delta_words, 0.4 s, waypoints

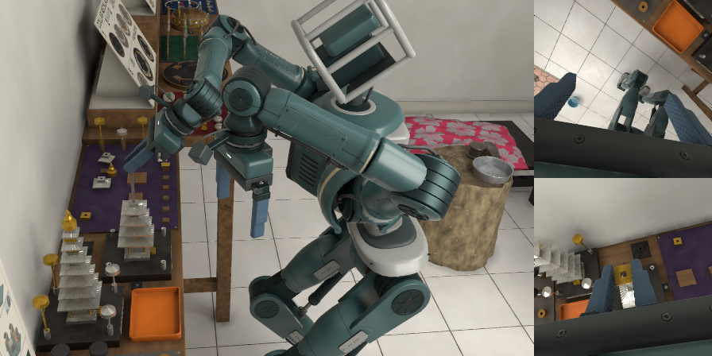R -240 668 1050, -71 70 -9, -12 1 99, 21. L -11 586 796, -2 100 -3, -50 2 87, 110. Base. Camera 923, 3 55 84, 100 -6 0

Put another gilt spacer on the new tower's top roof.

R left 1 down 34 away 1 tipaway 0 close 21 B500500500
